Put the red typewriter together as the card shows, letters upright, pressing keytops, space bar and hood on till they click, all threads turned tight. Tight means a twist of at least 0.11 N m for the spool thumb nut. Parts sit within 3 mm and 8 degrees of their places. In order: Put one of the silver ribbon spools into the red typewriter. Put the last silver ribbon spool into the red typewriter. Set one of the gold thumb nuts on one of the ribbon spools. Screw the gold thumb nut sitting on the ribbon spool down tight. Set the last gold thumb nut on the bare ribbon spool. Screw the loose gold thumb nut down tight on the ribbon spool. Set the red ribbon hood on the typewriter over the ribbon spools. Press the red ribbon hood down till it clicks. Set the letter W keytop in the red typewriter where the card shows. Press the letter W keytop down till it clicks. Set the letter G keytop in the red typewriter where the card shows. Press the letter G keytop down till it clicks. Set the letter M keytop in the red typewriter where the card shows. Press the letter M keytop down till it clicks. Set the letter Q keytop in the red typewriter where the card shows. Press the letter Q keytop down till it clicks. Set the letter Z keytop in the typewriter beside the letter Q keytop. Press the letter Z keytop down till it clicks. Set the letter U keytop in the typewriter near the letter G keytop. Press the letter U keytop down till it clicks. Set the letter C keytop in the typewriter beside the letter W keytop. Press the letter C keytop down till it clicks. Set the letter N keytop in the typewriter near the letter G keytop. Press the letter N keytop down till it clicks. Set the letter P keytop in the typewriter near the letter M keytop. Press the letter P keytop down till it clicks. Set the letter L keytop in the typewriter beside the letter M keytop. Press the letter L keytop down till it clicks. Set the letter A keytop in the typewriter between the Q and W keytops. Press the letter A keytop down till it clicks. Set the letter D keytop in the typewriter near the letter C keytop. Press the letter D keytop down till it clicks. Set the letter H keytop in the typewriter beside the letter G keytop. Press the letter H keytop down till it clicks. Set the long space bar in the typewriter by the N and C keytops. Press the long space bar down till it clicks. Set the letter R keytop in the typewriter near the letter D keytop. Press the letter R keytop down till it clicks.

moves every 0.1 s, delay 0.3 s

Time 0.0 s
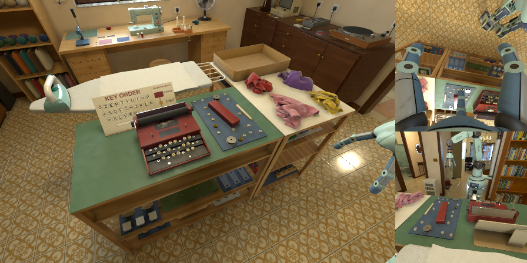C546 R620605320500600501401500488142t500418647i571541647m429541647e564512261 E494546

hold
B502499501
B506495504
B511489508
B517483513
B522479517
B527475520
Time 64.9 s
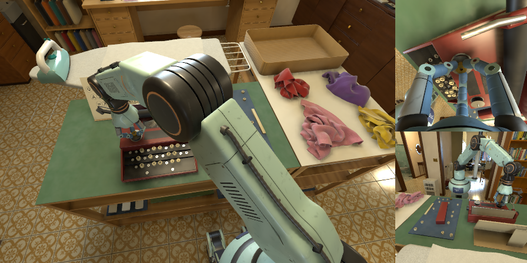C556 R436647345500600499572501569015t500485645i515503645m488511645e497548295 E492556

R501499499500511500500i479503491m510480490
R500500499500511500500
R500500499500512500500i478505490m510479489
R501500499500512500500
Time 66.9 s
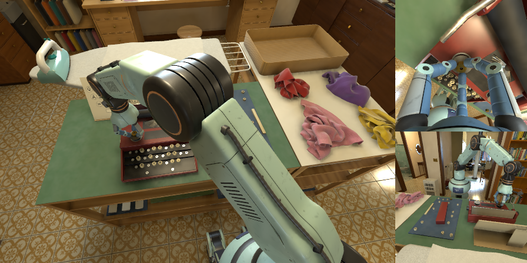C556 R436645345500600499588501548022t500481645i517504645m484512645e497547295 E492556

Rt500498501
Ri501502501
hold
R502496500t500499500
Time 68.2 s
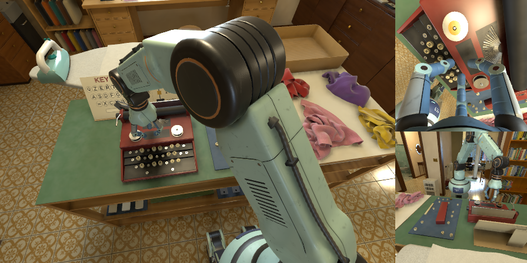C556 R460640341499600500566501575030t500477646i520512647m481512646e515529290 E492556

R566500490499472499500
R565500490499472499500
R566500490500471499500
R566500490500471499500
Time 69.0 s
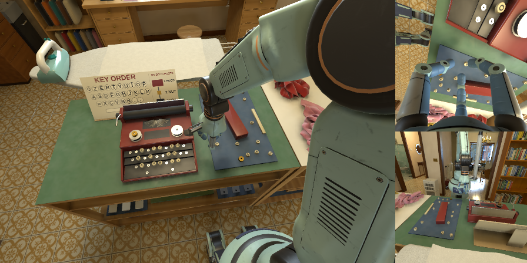C556 R519640333499600500486500599030t500477646i520512647m481512646e542513278 E492556

R533536496500477499500
R517537499500482499500
R506528500500489499500
R501517500500495499500
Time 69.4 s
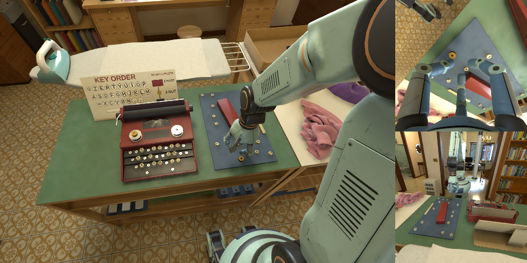C556 R542649330499600500448499585030t500477646i520512647m481512646e548515284 E492556

R500508500500498499500
hold
hold
hold
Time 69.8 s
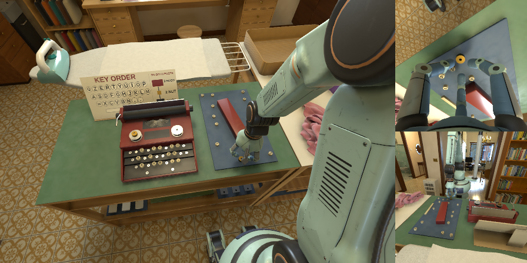C556 R545660329500600500436500577030t500477646i520512647m481512646e548520291 E492556

R500506499
R500512498
R500514498
R500512498
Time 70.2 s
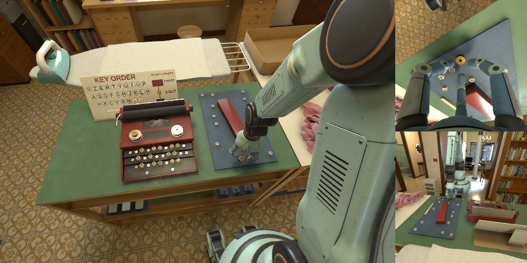C556 R545661330500600500435500576030t500477646i520512647m481512646e548520292 E492556

R500509498
R500506499
hold
R500501500
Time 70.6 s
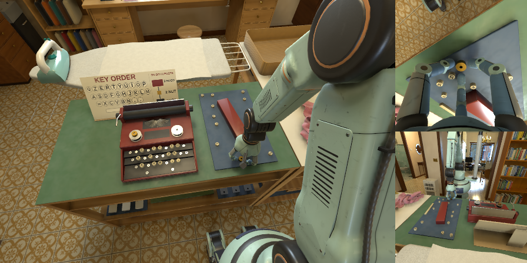C556 R545666329500600500436500576030t500477646i520512647m481512646e547523296 E492556

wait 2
Rt500504500i496497500m503497500
hold
Rt500504500m504498500
Rt500504500i496498500m504498500
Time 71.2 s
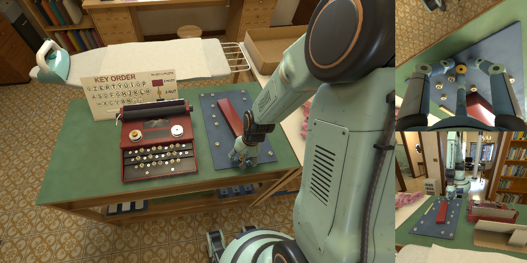C556 R545667328500600500436500576028t500478646i519511646m481511646e547524297 E492556

Rt500504500i496498500m504498500
Rt500504500i496498500m504498500
Rt500501500i498499499m502499499
Rt500504498i494497497m506497497
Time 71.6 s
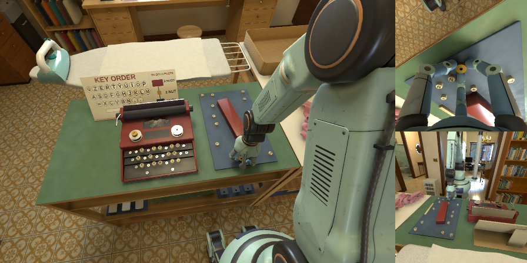C556 R545667328500600500436500576019t500483647i515509647m485509647e547524297 E492556

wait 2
R500497500t500503498m505497497
R500492500500499500500t500502499i496498498m504498498
R499485500500493500500
R499478500500486500500t500502499i497498498m503498498
R496471502500477500500
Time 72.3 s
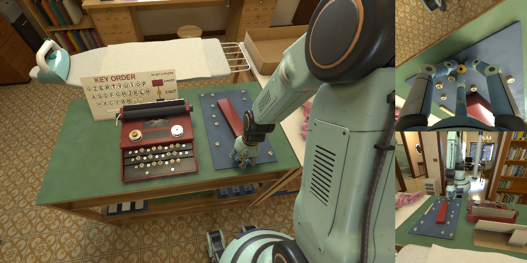C556 R545666328500600500435500576017t500484646i514508647m485509646e547523295 E492556

R493467503500469500500t500502499i497499499m503499499
R487466505500466500500
R482468506499465500500
R476472508499465500500m503498499
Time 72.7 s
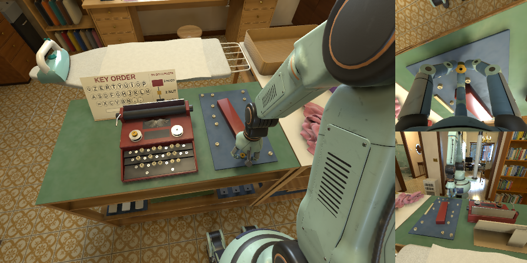C556 R544656329500600500417500556018t500483646i515508646m485508646e547516285 E492556

R471477511500465500500t500501500
R468482512500465501500
R466487512499465501500
R464491512500465500500t500502499i498499499m503499499
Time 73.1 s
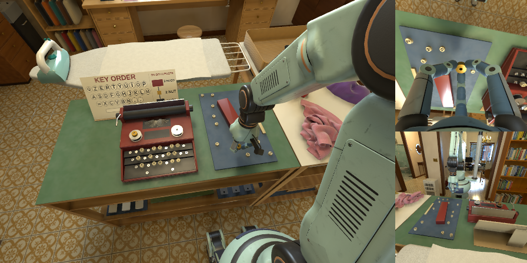C556 R535642332500600500400500506018t500483646i515508647m485509647e545512278 E492556

R464495512500465500500
R463497513500465501500
R463499513500465501500
R463500513500465501500
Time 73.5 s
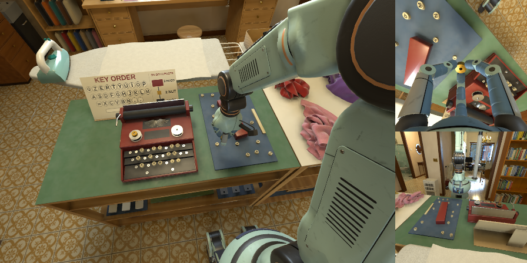C556 R520637337501600500411501454018t500483646i515508647m485509647e540514279 E492556

R464500513500465501500
R464500513500465500500
R463500513500465500500
R464500512500466501500
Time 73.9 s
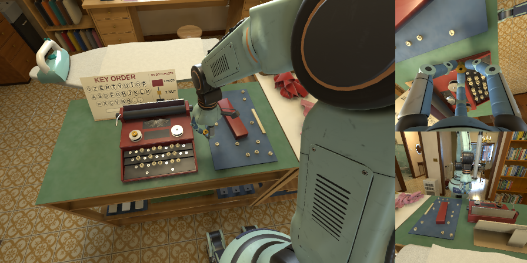C556 R503636342500600500447500415018t500483646i515509647m485509647e533518285 E492556

R466500511500468501500
R471501510501472501500
R477502508501478501500
R486503505500486500500
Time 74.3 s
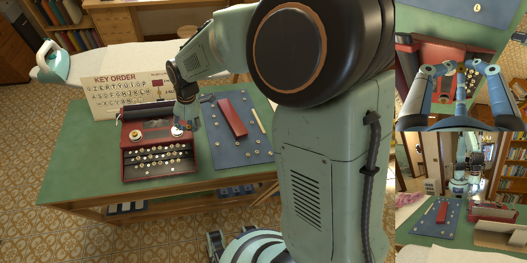C556 R487636347500600500497500400018t500483646i515509647m485509647e525524290 E492556

R493504503500493500500
R498503501500498501500
hold
hold
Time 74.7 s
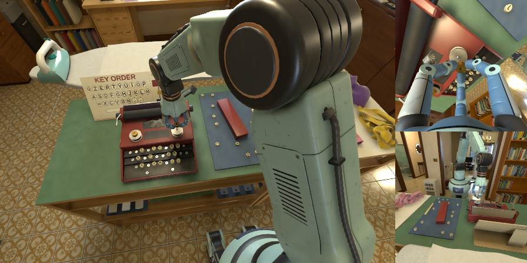C556 R478637350501600500526500403018t500483646i515509647m485509647e521527292 E492556

hold
R500507501t500503499i496497498m504497498
R500513502t500506498i492495496m509495496
R500514502t500507497i491495495m510495495
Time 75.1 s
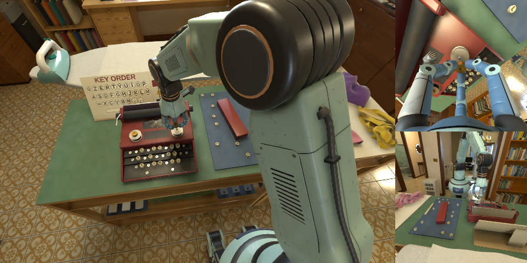C556 R478638350500600500527500404018t500483646i515509647m485509647e521527292 E492556

R500510501
R500508501m509495495
R500506501
R500504501
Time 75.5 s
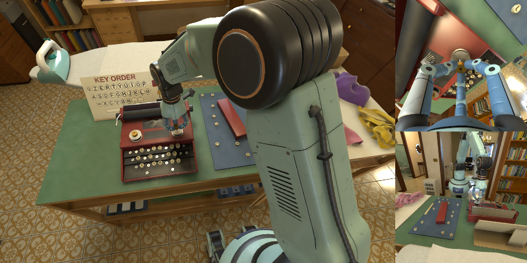C556 R478643351500600500527500404016t500484646i514508646m486508646e520530295 E492556

hold
hold
hold
R500501500500502499500t500510495i486493493m514492492
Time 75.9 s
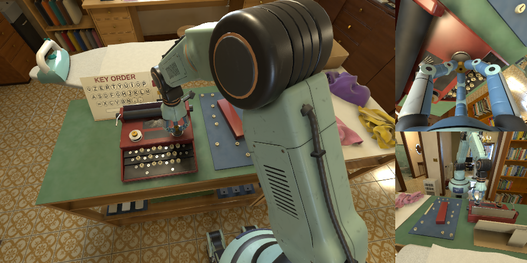C556 R478645352500600500527500404016t500484646i514508646m486508646e520530295 E492556

R500502500500508500500t500514492i481490489m519489488
R500502500500521500500
R500501499500539500500t500514493
R500501499500550500500t500512494i483492491m517489490
